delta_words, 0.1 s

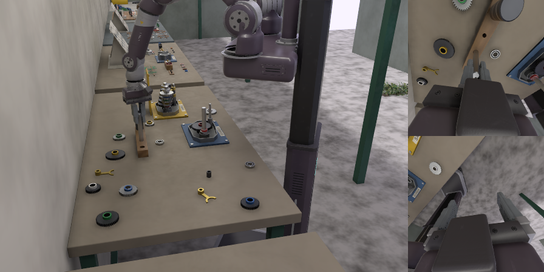R 156 337 1816, 0 100 0, 33 0 94, 94. L -249 529 1280, 1 100 0, 89 -1 46, 16. Base. Camera 648, -1 43 90, 100 1 0

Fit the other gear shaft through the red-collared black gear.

R right 1 L right 3 up 27 away 1 tipaway 0 close 16 B500500500
